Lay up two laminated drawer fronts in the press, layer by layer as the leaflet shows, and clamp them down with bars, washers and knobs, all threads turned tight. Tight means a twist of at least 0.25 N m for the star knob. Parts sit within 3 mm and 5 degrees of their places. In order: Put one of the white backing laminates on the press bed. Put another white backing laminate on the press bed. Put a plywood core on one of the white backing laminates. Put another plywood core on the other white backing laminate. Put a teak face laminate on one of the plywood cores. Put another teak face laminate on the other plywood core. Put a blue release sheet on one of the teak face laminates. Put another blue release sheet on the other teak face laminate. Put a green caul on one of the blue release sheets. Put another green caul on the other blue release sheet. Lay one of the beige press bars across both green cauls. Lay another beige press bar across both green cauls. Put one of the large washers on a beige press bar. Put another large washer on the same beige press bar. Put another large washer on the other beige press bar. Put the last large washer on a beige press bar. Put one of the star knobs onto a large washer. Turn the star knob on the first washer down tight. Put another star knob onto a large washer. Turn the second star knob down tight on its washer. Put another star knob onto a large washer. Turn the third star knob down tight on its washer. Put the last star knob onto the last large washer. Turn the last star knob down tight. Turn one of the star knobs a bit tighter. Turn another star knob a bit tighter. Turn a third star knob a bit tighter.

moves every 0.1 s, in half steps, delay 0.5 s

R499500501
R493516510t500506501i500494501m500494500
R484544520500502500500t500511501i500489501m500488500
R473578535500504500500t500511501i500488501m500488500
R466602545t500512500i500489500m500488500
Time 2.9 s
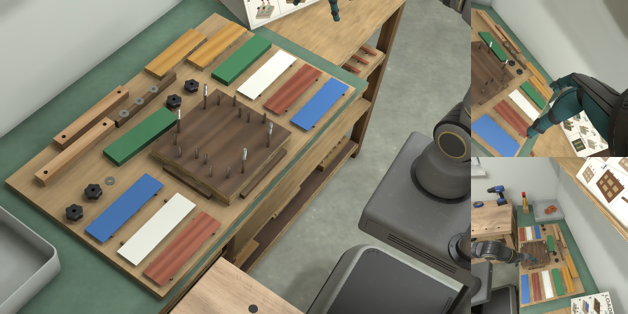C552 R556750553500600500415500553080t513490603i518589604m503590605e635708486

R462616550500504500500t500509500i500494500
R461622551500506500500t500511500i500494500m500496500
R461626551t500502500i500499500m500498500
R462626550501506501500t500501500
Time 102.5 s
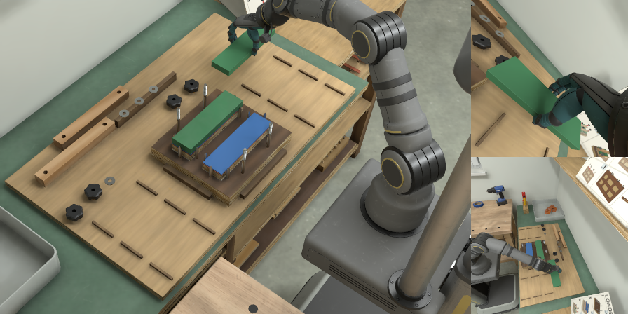C552 R519798573499600501420499560049t512507605i518569605m503570605e581721497

R495492364t502523497i499485498
R496500361
R494504362
R494506362
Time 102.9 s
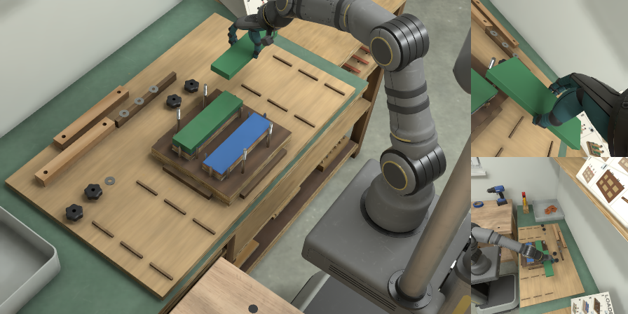C552 R519788556499600501420499560049t512507605i518569605m503570605e586712482

R494512367
R496536384
R496564406498500501500
R497584441
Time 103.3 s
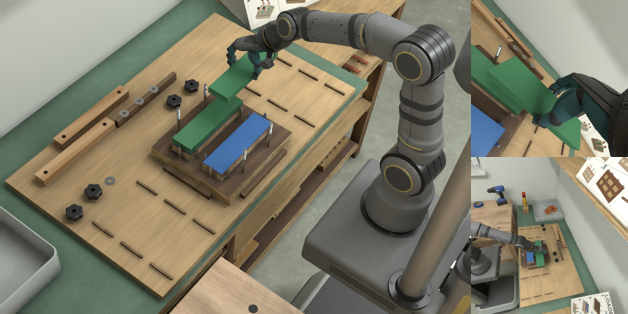C552 R518786531499600501420499560049t513507605i517569605m503570605e595709470

R497584472
R497562490
R498538496
hold
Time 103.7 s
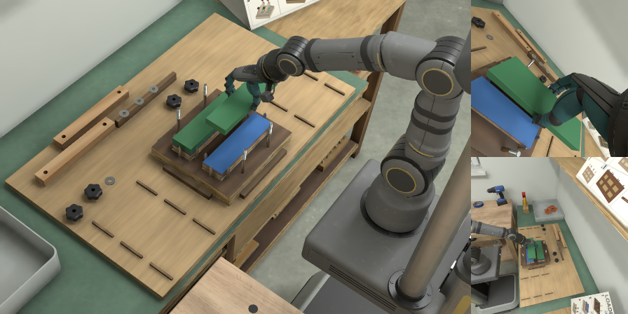C552 R517790513500600501420499560049t513507605i517569605m503570605e600708463

hold
hold
hold
hold
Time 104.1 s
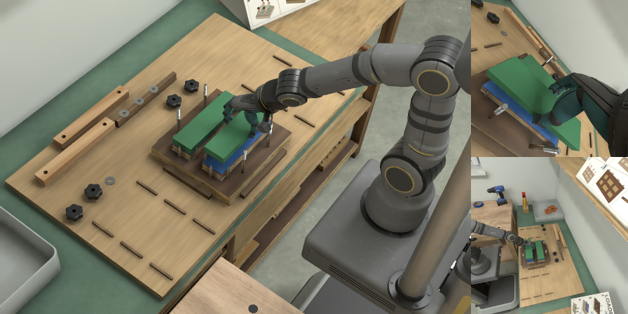C552 R517802507499600500420499560049t513507605i517569605m503570605e596708466

hold
R500500504
hold
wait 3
R499506503497498499500
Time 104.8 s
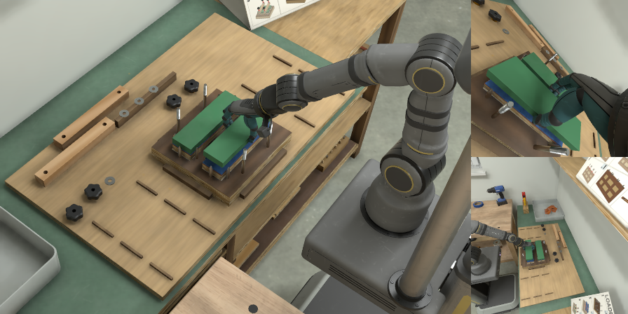C552 R517803507499600500420499560049t513507605i517569605m503570605e595708467

R499514503
R499518503497498499500
R499518503
R501518502
R501518502
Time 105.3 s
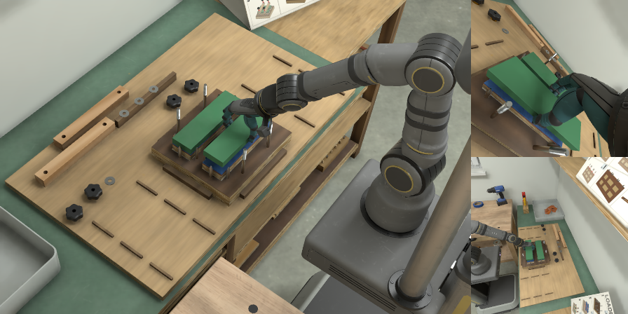C552 R517804507499600500420499560049t513507605i517569605m503570605e595708467

R500518500
R500516500
hold
hold
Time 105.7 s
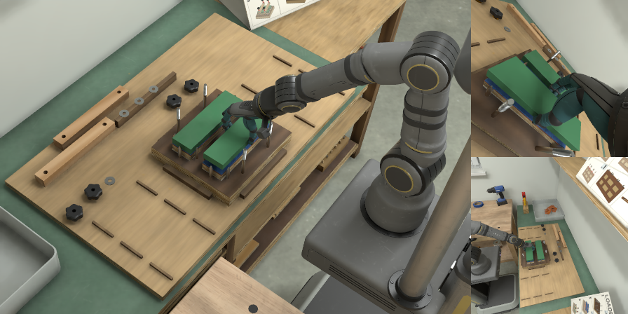C552 R517807508500600499420500559049t513507605i517569605m503570605e593709469

hold
hold
hold
hold
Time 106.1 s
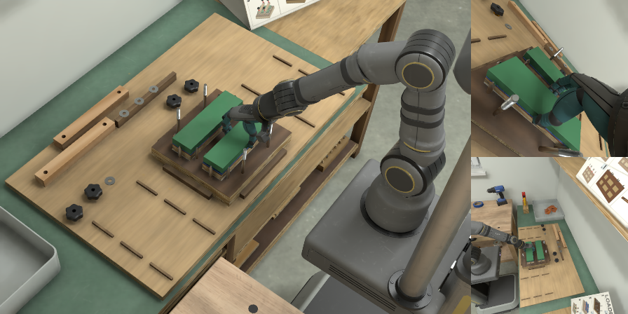C552 R517810507500600499419501559049t513507605i517569605m503570605e591709470

Rt500516498i500490499m501495499
Rt500505500i500497500m500498500
R499498503t500499500i500501500m500501500
R499492503t500499500i500501500m500501500
R499470503t500498500i500502500m500502500
R501444502t500498500i500502500m500503500
R500420500t500496500i500506500m500505500
R499406498t500497500i500505500
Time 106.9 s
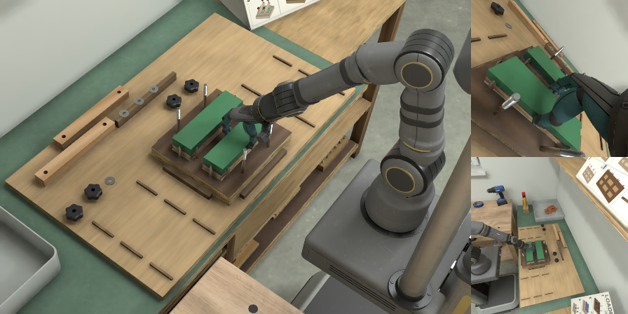C552 R517810508500600499420500559052t513506605i517570605m503570605e591709470

R499420498t500499500m500503500
R499450498
hold
hold
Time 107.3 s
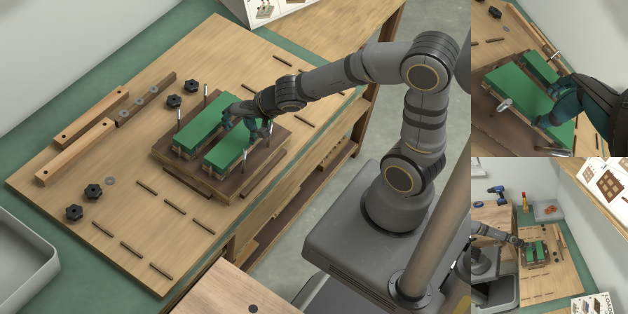C552 R517803508499600499420500560057t513503605i517573605m503574605e595708467

hold
hold
B506502500
B518506500
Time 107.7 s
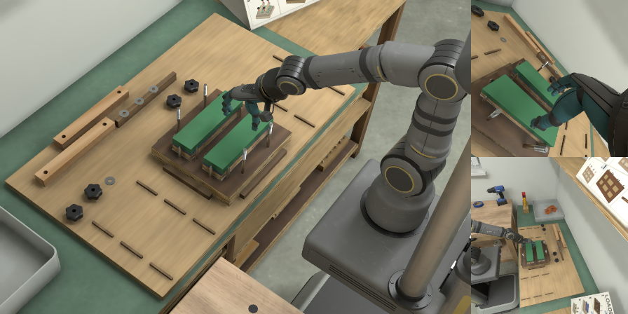C552 R517793507499600499420500559062t513502605i517576605m503576605e600708463

B534510499
B546513499
B551515499
B549515499
B540512499
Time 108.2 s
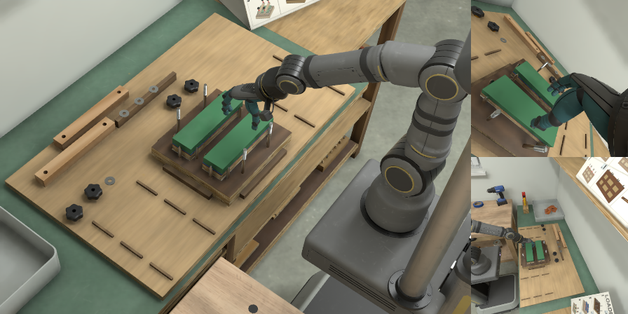C552 R516792508499600499420500559062t513502605i517576605m503576605e597708463

R503498501 B527508500
hold
hold
hold
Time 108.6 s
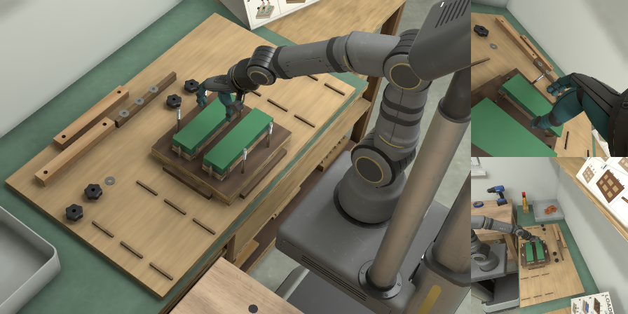C552 R497793515500600499420501560062t513502605i517576605m503576605e578708471

hold
hold
R481482507t500503500i500496500m500496500
R461468515t500508500i500491500m500491500
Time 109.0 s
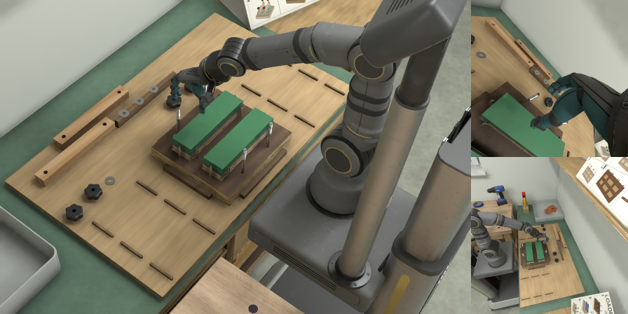C552 R488793518500600499420501560062t513502605i517576605m503576605e572708473

R425470529t500511500i500489500m500489500
R398486538t500503500i500498500m500499500
R381512544t500514498i500492499m500496499
R375534545t500502500i500497500m500497500
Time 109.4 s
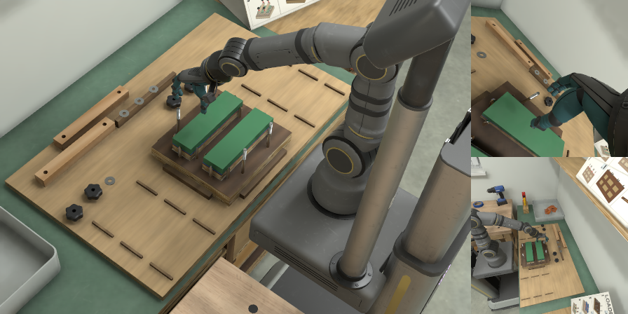C552 R488792518500600499420500560062t513502605i517576605m503576605e572708473

R378552546503500501500t500499500i500499500m500498500
R381564544t501510498i500492499m500494499
R385568542t499500500i501500500m500499500
R386570541t499500500i500501500
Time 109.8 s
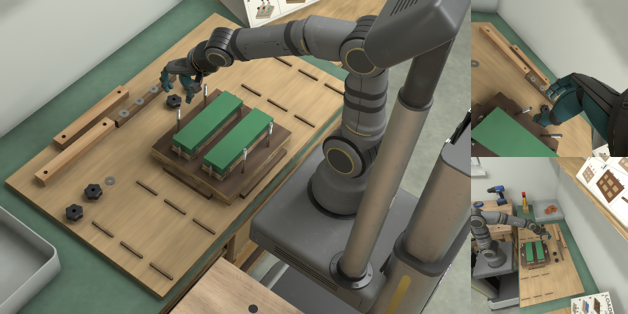C552 R476788523500600498420501560045t513510605i517568605m503568605e561709481

R386572541t499495501
R390574540
R413576532
R442574522
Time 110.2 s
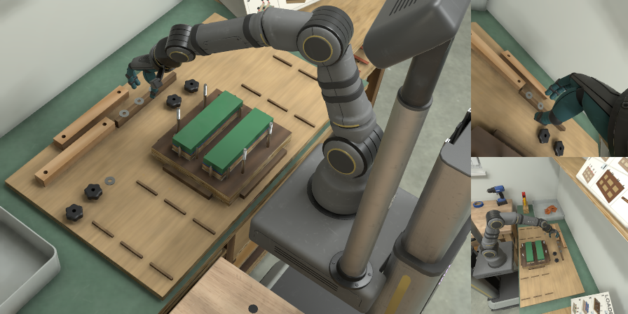C552 R456796530501600499420501560032t513517604i517561605m503564605e543718492

R469556513
R485534505
R493514504
R498506501
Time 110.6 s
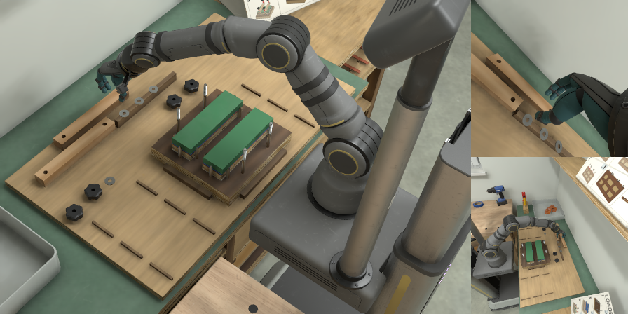C552 R438808536501600499420501560037t512514605i517565605m503564605e527734499

hold
hold
hold
R504516503502502499500
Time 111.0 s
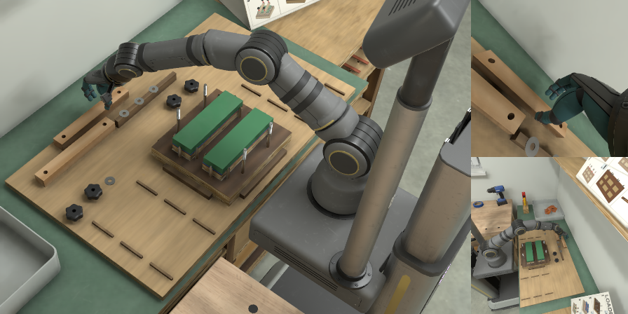C552 R432817538500600499420501560038t512514605i517565605m503564605e523740500

R504534504502504499500
R504542504
R503536501
R503522501
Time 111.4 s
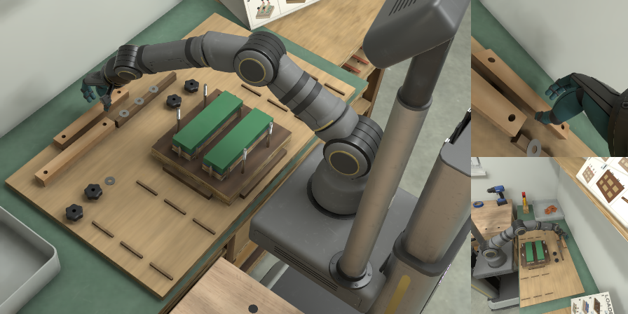C552 R432817538500600500420500560038t512514605i517565605m503564605e523740500

hold
hold
hold
hold
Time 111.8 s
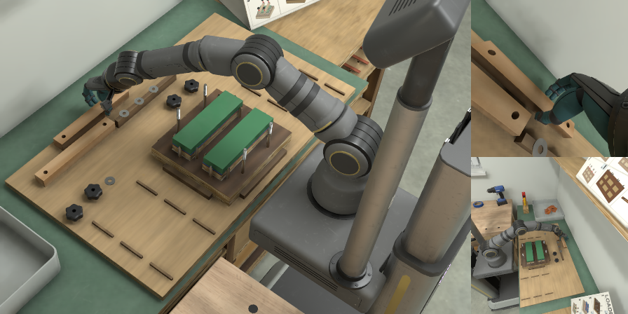C552 R432823539500600500421500561038t512514605i517565605m503564605e521743500

Rt500506500i500495500m500495500
hold
Rt500506500m500495500
Rt500505500i500495500m500495500
Rt501500500m501500500
Rt500501500i501500500m500499500
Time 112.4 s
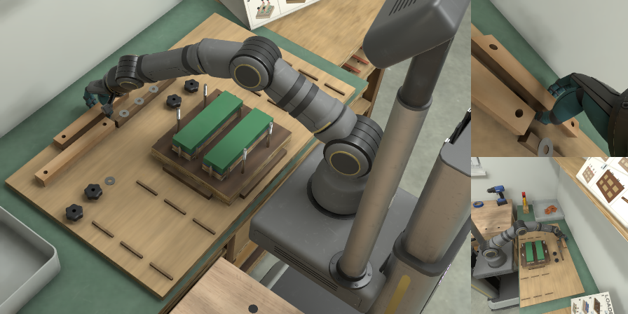C552 R432825539500600500421500561036t512515605i517564605m503564605e521743499

Rt501513497i500494499m500496499
Rt502525492i500487496m500492497
Rt503531487i499481493m500489496
Rt503530488
R501482502i499481493m501488496
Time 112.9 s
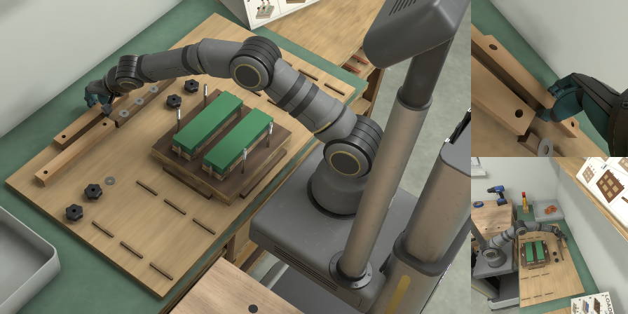C552 R432824539500600500421500561028t513519605i518559605m503560606e521743499

R501454502
R508422498500504500500
R523396488500514500500
R544392476500526500500
R562404467500538500500
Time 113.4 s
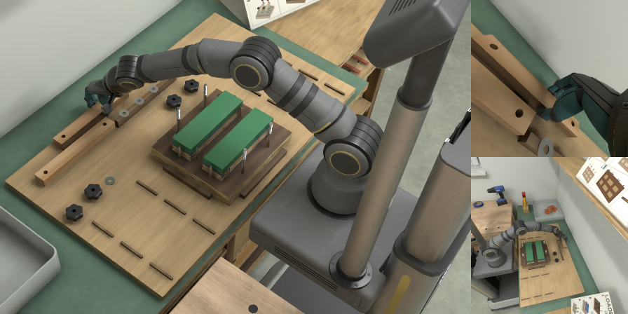C552 R432825539500600500421500561024t512522604i518558605m503559605e521743499

R574420461500546500500
R582430459500550500500
R584434458500552500500
R584436458500552500500
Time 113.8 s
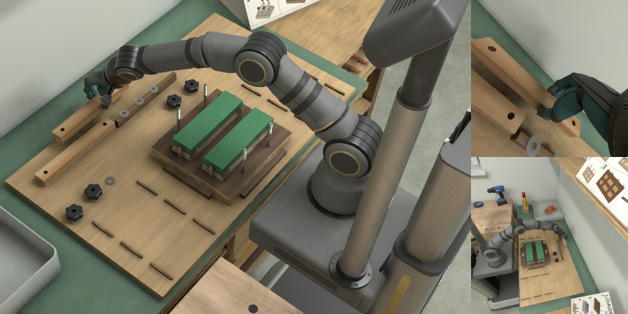C552 R434813538500600501423500564024t512522604i518558605m504559605e525735496

R584438458499552498500
R583442456499552498500
R584450458499552498500
R583462456499552498500
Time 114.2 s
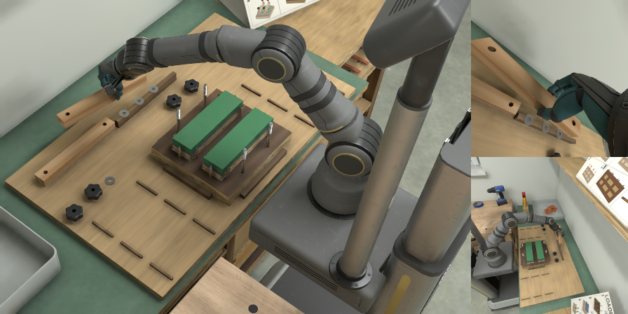C552 R446799531500600501441499581024t512522604i518558605m504559605e533723485

R584474458499552498500
R584486458501552497500
R584494458501552497500
R584498458500550500500
